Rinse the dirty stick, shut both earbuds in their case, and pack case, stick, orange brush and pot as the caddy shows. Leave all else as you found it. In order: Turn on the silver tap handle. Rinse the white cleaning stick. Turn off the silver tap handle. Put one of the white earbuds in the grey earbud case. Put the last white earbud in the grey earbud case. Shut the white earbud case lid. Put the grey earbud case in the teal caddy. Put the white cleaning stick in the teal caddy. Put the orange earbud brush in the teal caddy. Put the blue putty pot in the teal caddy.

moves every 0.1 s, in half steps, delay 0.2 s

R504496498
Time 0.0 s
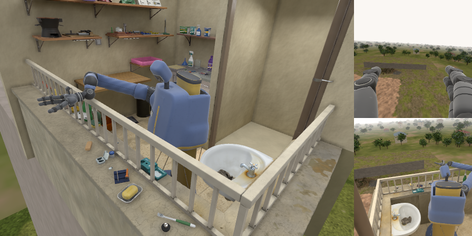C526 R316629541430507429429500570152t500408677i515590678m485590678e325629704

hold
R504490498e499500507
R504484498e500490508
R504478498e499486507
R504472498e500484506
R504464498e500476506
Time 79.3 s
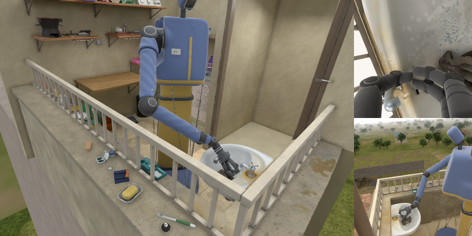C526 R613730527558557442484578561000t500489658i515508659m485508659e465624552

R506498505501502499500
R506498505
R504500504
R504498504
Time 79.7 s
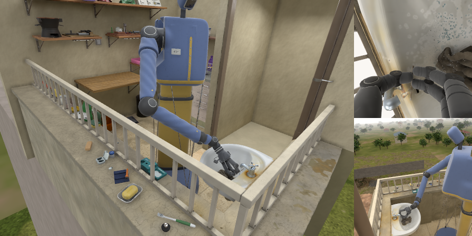C526 R614730527558557442486577562000t500489658i515508659m485508659e466625553

R506498505
R506498505
R506498505
R504498504
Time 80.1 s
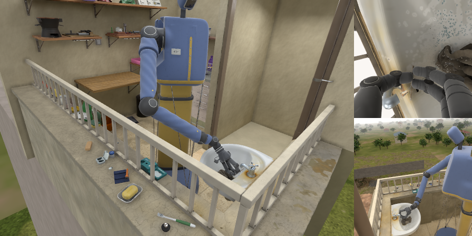C526 R615730528558557442486577562000t500489658i515508659m485508659e467625553

R504498504
R506498505
R507498504
R504500504
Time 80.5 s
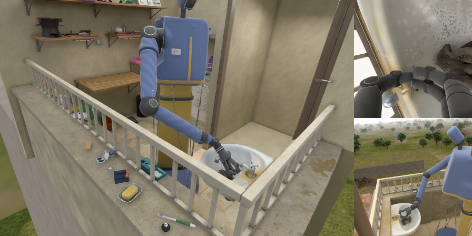C526 R615730529558557442486577562000t500489658i515508659m485508659e467626553

R504500504
R503498506
hold
R499498504
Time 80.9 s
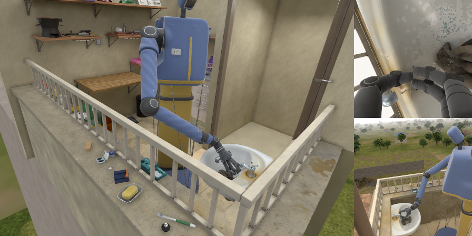C526 R616730529558557442486577562000t500489658i515508659m485508659e468626554

hold
R499498501
R497498500
R497498500
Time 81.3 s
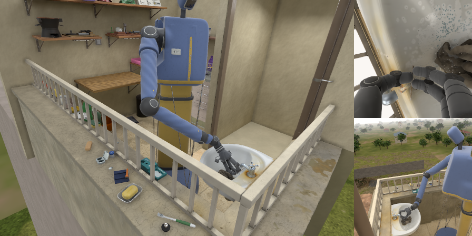C526 R616730530558557442486577562000t500489658i515508659m485508659e468626554

R497498500
R496498499
R496500499
R496500499
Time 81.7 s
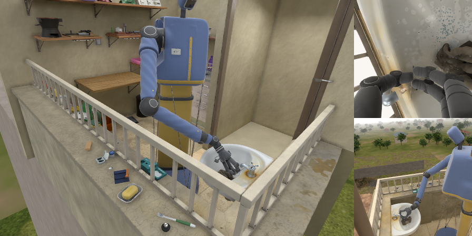C526 R615730529558557442486577562000t500489658i515508659m485508659e467626553

R497498500
R499498499
R499498499
R496498499
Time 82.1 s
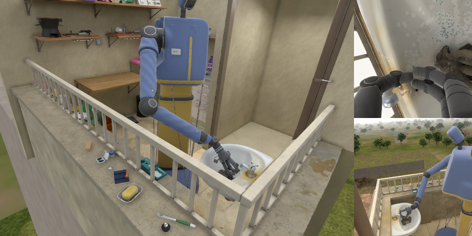C526 R614730528558557442486577562000t500489658i515508659m485508659e466625553

R496498499
R497498500
R499498499
R499498499
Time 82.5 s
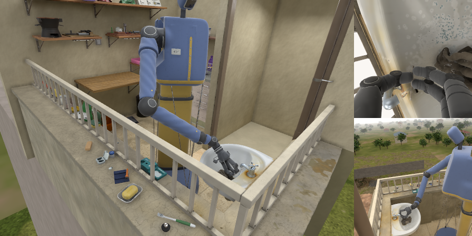C526 R613730528558557442486577562000t500489658i515508659m485508659e465625553

R499498499
R497498500
R496498499
R496498499
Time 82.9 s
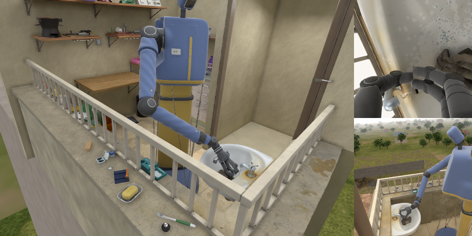C526 R612730527558557442486577562000t500489658i515508659m485508659e464625553

R497498500
R499498499
R497498497
R496498499
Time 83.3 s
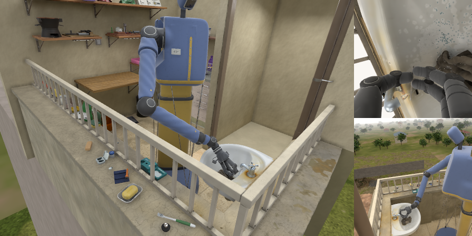C526 R611730526558557442486577562000t500489658i515508659m485508659e463625552

R496498499
hold
hold
hold
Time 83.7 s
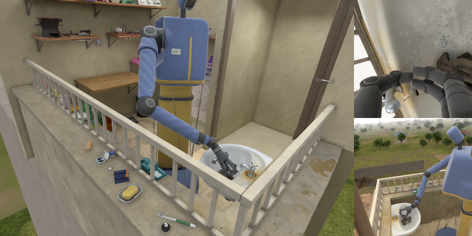C526 R610730526558557442486577562000t500489658i515508659m485508659e462624552

hold
hold
hold
hold
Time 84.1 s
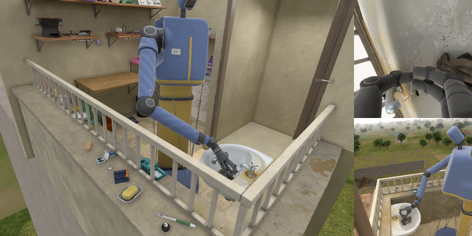C526 R610730526558557442486577562000t500489658i515508659m485508659e462624552

R500498500
R497498500
R496498499
R496498499
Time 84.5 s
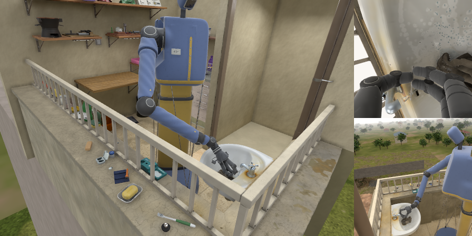C526 R610730526558557442486577562000t500489658i515508659m485508659e462624552

R499498499
R499498499
R497498497
R496498499
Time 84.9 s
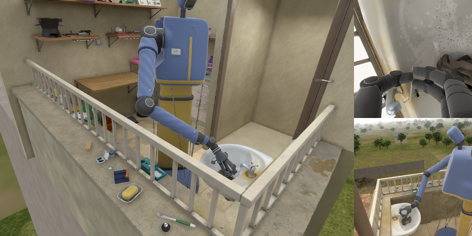C526 R609730525558557442486577562000t500489658i515508659m485508659e461624552

R497498500
R497498500
R497498497
R497498497
